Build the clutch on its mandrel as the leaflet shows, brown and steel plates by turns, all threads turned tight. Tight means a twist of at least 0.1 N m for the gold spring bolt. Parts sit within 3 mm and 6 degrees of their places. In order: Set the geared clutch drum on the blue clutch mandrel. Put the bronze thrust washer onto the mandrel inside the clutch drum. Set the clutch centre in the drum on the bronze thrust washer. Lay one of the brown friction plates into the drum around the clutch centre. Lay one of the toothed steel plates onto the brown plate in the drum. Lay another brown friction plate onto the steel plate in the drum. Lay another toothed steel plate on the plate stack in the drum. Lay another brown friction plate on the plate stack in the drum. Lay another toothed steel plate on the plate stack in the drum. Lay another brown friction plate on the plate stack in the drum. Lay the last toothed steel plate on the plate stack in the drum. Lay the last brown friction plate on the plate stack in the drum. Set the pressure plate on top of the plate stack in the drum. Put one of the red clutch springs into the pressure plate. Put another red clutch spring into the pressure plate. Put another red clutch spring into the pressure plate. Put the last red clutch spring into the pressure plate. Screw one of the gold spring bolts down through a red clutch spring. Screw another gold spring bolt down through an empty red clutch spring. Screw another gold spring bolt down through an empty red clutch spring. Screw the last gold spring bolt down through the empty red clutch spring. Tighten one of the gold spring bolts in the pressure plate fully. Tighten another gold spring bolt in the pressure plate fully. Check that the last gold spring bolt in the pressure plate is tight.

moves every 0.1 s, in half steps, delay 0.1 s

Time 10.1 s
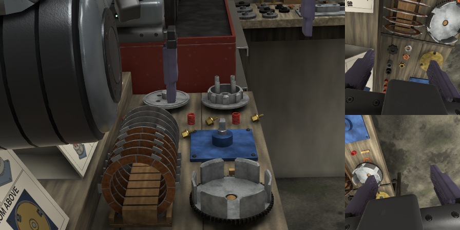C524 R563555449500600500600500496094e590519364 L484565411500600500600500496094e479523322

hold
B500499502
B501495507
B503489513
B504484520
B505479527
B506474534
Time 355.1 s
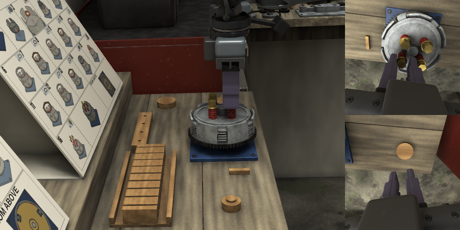C524 R529590527500600500478500598017e613523538 L522593473500600500501500600021e591525417

L500500500500398500500
L498500499500396500500e495496538
L500500500500396500500
L502500501500396500500
L501500498498402499500
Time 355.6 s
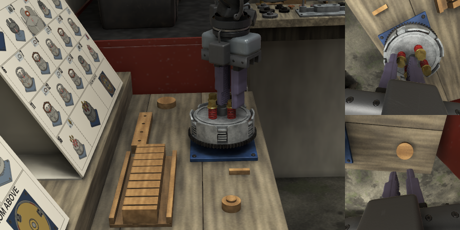C524 R529590527500600500478500598017e613523538 L522593473499600500423499563021e590524425

L500500500498442499500
L500500500500482500500
hold
L500500500500500500479
hold
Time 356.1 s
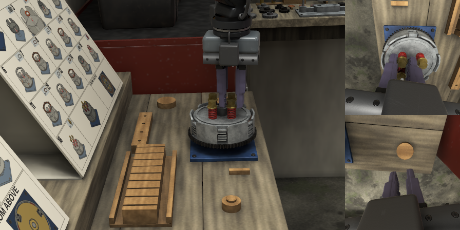C524 R529590527500600500478500598017e613523538 L523593473500600500402500521021e590523431

hold
hold
hold
hold
L498500499500508500500
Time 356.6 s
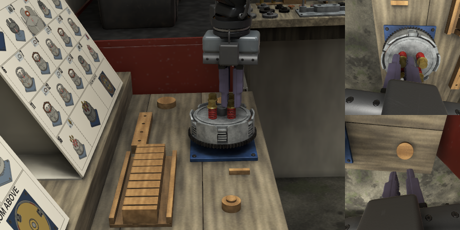C524 R529590527500600500478500598017e613523538 L523593473500600500402500521012e590523431

L498500499500546500500
L498500499500584500500
L498500499500600500500
L498500499499604502500
L498500499499606502500
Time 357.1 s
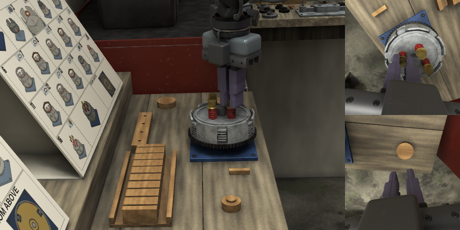C524 R529590527500600500478500598017e613523538 L523593473500600501433500574012e590524425

L498500499499606502500
L496500501499604502500
L496500501499604502500
L498500501499604502500
L498500501499606502500
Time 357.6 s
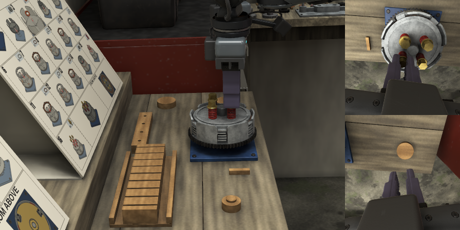C524 R529590527500600500478500598017e613523538 L523593473500600500526499597012e591525417

L498500501499606502500
L498500501500604500500
L498500501500604500500
L498500501501606502500
L498500501502604501500
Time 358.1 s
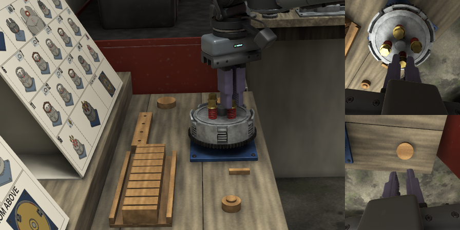C524 R529590527500600500478500598017e613523538 L523593472501600500595499530012e590525414

L497500503500604500500
L499500504499604502500
L499500502502604501500
L499500502502604501500
L499500502500604500500
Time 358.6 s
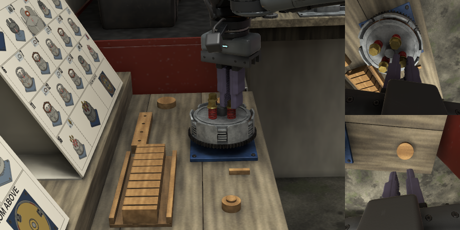C524 R529590527500600500478500598017e613523538 L523593472501600500577500436012e586525413

L499500502500604500500
L499500502500598500500
L499500502500576500500
L500500500500554500500
L500500500502544501500
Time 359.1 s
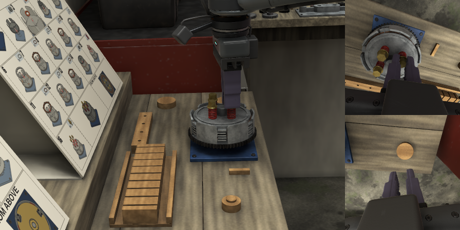C524 R529590527500600500478500598017e613523538 L522593473501600500503500400012e578524413

L500500500500542500500
L500500500500542500500e486498498
L500500500500540500500
L500500500500526500500
hold
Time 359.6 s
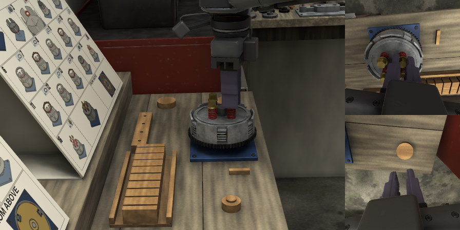C524 R529590527500600500478500598017e613523538 L523593473500600500469500405013e574523412

hold
L500500500500502500510
L500500500500502500508
hold
hold
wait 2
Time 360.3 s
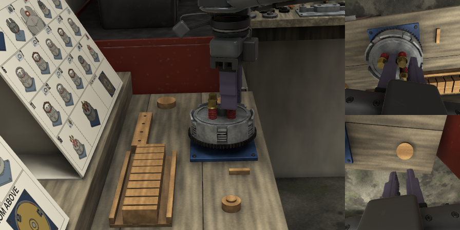C524 R529590527500600500478500598017e613523538 L523593473500600500465500406021e573523412

L500500500500502500500
L500498500500518500500
L498494499500532500500
L494484500500528500500e502500513
L489476501500518500500e521504529
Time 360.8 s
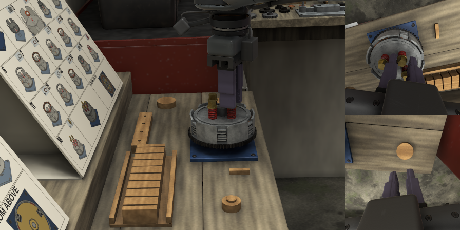C524 R529590527500600500478500598017e613523538 L522592472500600500451500413021e571522411

L482482503500520500500e509502528
L472492502500526500500e487496515
L464496502500530500500e474494509
L468498503500528500500e473494507
L480500503500518500500e484496504
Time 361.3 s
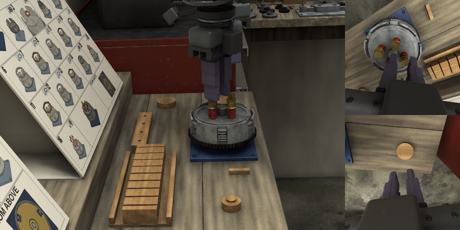C524 R529590527500600500478500598017e613523538 L515589473500600500432500427021e571522417

hold
hold
hold
L500516500499492502500
L499532502499486502479
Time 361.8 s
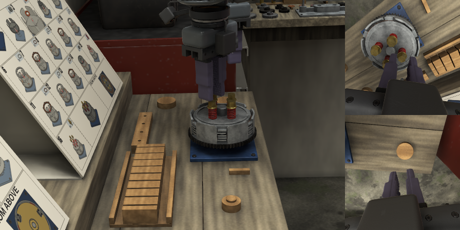C524 R529590527500600500478500598017e613523538 L514589474500600500429500430021e569522417

L501524498500490500500
L500506500
hold
hold
hold
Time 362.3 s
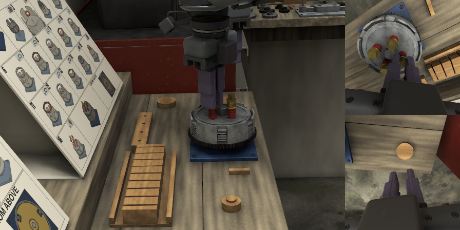C524 R529590527500600500478500598017e613523538 L514593474500600500433500426012e566521414

L500500500500492500500
L500500500500454500500
L500500500500412500500
L500500500500394500500
L500500500500392500500
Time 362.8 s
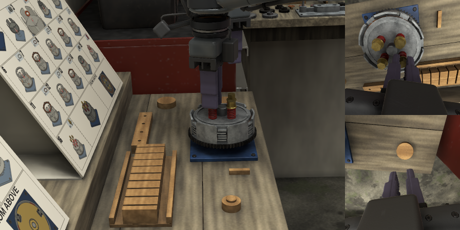C524 R529590527500600500478500598017e613523538 L514593473500600500473500404012e571522415

L500500500500392500500
L500500500500392500500
L500500500500394500500
L500500500500394500500
L499500502500394500500
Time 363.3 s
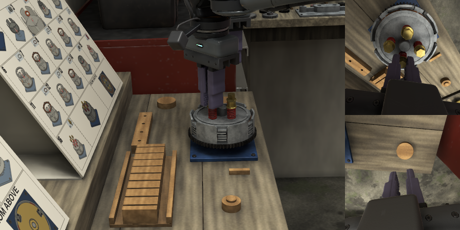C524 R529590527500600500478500598017e613523538 L514593473500600499569500427012e579524416

L499500502502392499500
L499500502502394501500
L499500502500394500500
L499500502500394500500
L499500502502392501500
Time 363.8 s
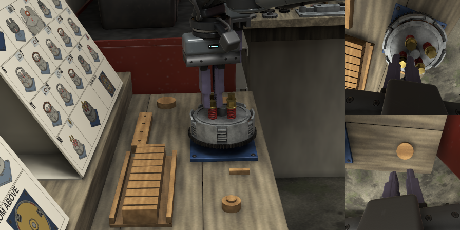C524 R529590527500600500478500598017e613523538 L514593473500600499597500522012e584524418

L499500502502392501500
L498500501502394501500
L498500501500394500500e500496527
L498500501500394500500
L498500501500394500500
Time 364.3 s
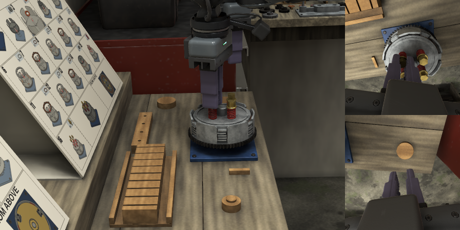C524 R529590527500600500478500598017e613523538 L514593473500600500530500595012e585524422

L498500501501394502500
L498500501501392502500
L498500501500400500500e498496529
L498500501500440500500
L498500499502488501500
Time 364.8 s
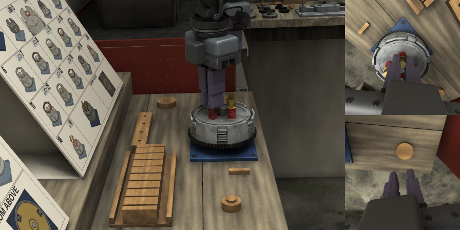C524 R529590527500600500478500598017e613523538 L514593473500600500439500580012e584522430

L498500499502544501500e503504476
L498500501500588500500
L498500499499606502500
L498500499499610502500
L498500499499610502500
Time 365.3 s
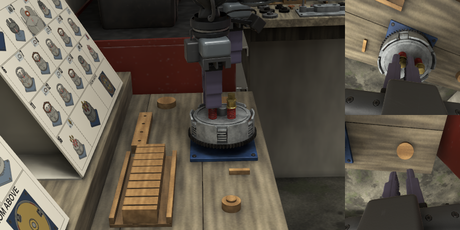C524 R529590527500600500478500598017e613523538 L514593473500600501496499600012e585524425

L498500501500610500500
L498500501500610500500
L498500501499610502500
L498500501499610502500
L498500501500610500500
